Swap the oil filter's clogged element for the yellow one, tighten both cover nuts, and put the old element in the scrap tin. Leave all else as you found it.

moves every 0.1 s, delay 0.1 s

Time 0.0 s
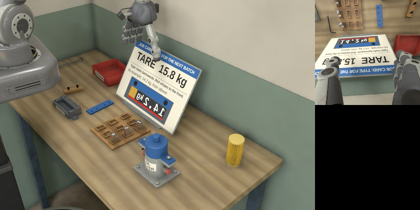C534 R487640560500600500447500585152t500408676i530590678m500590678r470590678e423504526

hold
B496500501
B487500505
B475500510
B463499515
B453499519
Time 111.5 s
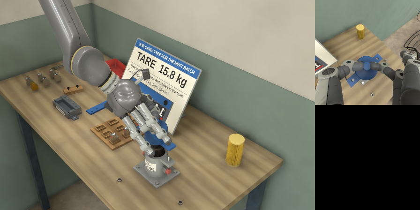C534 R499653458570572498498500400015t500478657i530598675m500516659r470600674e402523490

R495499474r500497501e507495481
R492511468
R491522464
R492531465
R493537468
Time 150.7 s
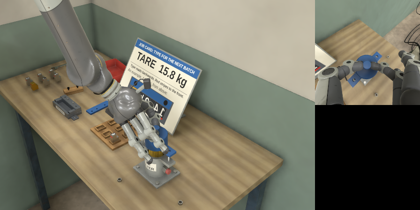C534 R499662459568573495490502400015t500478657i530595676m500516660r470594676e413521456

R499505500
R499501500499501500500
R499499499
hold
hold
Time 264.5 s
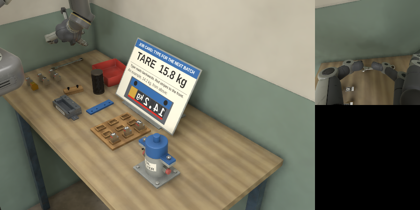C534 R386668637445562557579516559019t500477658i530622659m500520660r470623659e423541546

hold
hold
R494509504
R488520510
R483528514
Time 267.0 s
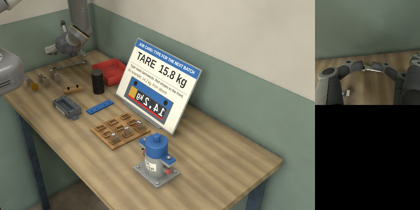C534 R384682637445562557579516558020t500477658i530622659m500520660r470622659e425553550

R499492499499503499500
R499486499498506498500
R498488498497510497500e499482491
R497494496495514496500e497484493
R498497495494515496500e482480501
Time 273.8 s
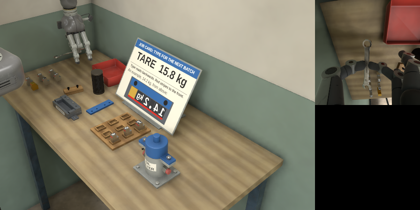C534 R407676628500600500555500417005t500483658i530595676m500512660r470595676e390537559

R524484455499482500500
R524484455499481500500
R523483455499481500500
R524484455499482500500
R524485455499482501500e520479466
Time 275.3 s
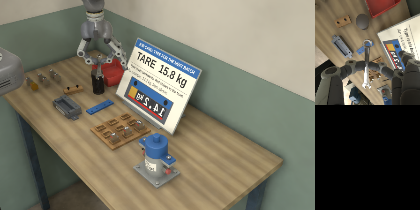C534 R447654551500600500599500513005t500483658i530595676m500512660r470595676e412504504

R525495453500481500500e506496468
R525496453500480500500e507498468
R525496453499480500500
R525497454499481500500
R525499454499481500500
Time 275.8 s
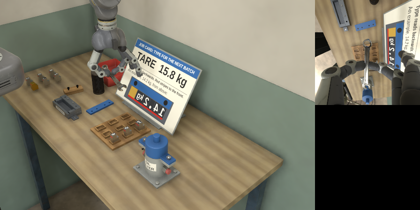C534 R460651524500600500587500549005t500483658i530595676m500512660r470595676e415502487

R525500452499480500500
R525500452500480500500
R524500453500480500500
R525500453499480500500
R525500454499481500500
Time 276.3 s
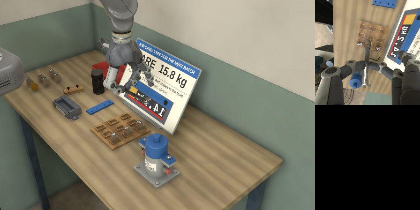C534 R474651497500600500562500579005t500483658i530595676m500512660r470595676e419504472

R525500454500481500500e507509470
R523502456500482499500e507511470
R519506461499484499500
R515510471499488499500
R511513481499492500500
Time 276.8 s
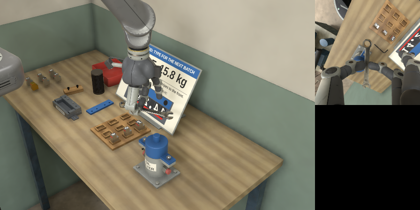C534 R487652472500600500531500595005t500483658i530595676m500512660r470595676e423509456

R506517489500495500500
R503520494500497499500
R501521498
R500520500
R500520500
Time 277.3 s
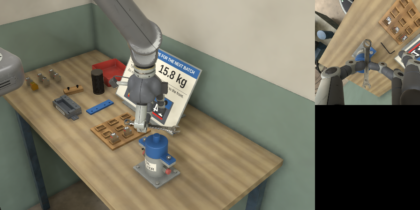C534 R490662466500600500521500598005t500483658i530595676m500512660r470595676e430516452

R500519500
R499514500
R500506500
hold
R500499500
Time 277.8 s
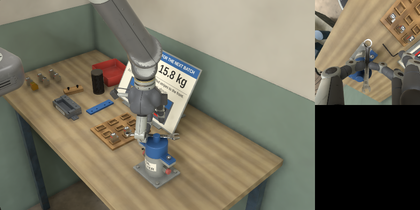C534 R490671466500600500522500598005t500483658i530595676m500512661r470595676e435521452

hold
R500500500t500503498m500496498
Rt500501500m500499500
Rt500498500m500502500
Rt500497500m500503500
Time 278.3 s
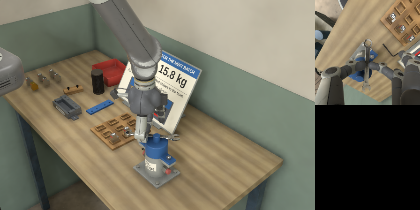C534 R490671466500600500522500598005t500484658i530595676m500512661r470595676e435521452

Rt500495500m500505500
Rt500495500i500513494m500507500r500513493
Ri500517491m500505499r500520489
Rt500499499i500520488r500518490
Ri500516489r500514491
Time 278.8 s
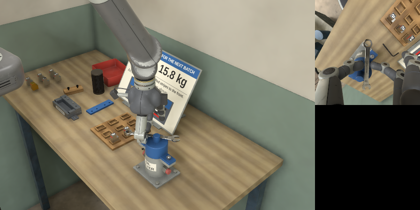C534 R490671466500600500522500598016t500479658i530602673m500518661r470601673e435521452

Ri500512491r500511491
R500496500i500508494r500509493
R499490500t500500501
R496489500502499500500i500502498
R491492501504497500500
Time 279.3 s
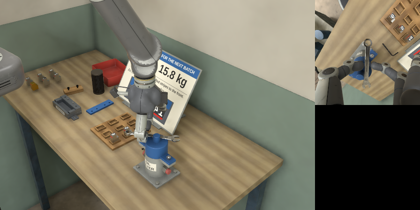C534 R490668466500600500521500598018t500478657i530624658m500520660r470624657e434519452

R489495501505496499500i500503498
R488497501506496499500r500501499
R489498501505497500500i500502498
R495499500503499500500
hold
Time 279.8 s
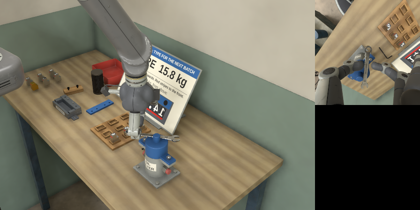C534 R485666467501600508515491598018t500478658i530624657m500520660r470624658e428517445

R500501500
hold
hold
hold
Rt500492508i500495504m500507507r500497502
Rt500473518i500485512m500530518r500490508
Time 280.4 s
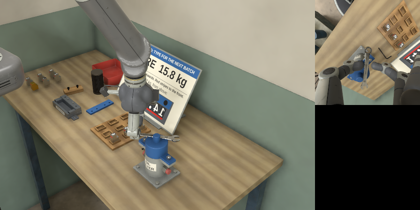C534 R484666467501600510515490598018t500478658i530625657m500520660r470623658e427517444

Rt500447520i500475517m500548519r500480514
Rt500444511i500474516m500554510r500476514
Rt500455500i500480510m500537501r500483508
Rt500475496i500489505m500518498r500493502
Rt500488497m500511498
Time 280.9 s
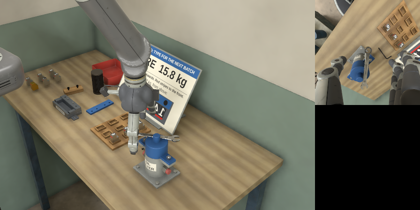C534 R484666467501600510515490598137t500419679i530596676m500580680r470593679e427517444

Rt500495498r500500499
R500501500t500502499i500495500m500498499r500495500
R500506500t500511499i500487500m500489499r500487500
R500510500t500511500m500489500
R500507500t500510499i500489499m500490499r500490499
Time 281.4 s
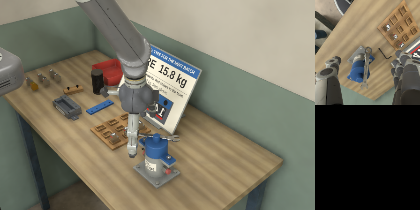C534 R484666467501600510515490598152t500411677i530587678m500586679r470587679e428518444

Rt500508500i500489500m500489500r500489500
Rt500507500i500488500m500489500r500489500
Rt500506500i500488500m500488500r500488500
Rt500507499i500488500m500489500r500489500
Rt500507499i500488500m500489500r500489500
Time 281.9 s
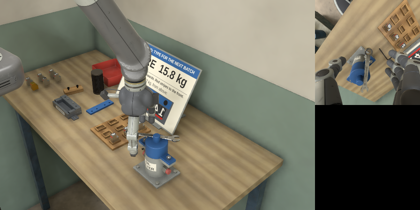C534 R484669467501600510515490598116t500426677i530565678m500566678r470566678e429519444

Rt500508499i500488500m500488500r500488500
Rt500509500i500488500m500488500r500488500
Rt500510500i500488500m500488500r500488500
Rt500511500i500488500m500488500r500488500
Rt500511500i500488500m500488500r500488500
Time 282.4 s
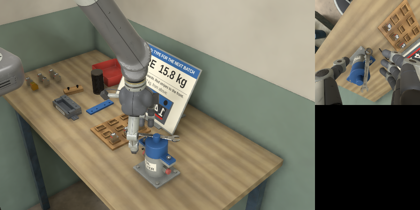C534 R484669467501600510515490598090t500436676i530549678m500550678r470550678e429519444

Rt500511500i500488500m500488500r500488500
Rt500512500i500495500m500495500r500495500
Rt500512500i500495500m500495500r500495500
Rt500512500r500496500
Rt500512500
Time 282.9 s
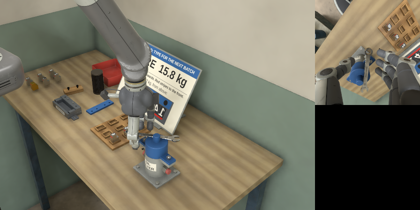C534 R484669467501600510515490598058t500454676i530534678m500534678r470535678e429519444

Rt500502500i500498500m500498500
Rt500503499i500497499m500497499r500497499
Rt500501500i500500499m500499500r500499500
Rt500505500i500499500m500499500r500499500
Rt500507499i500498500m500498500r500498500
Rt500505500i500499501m500499500r500499500
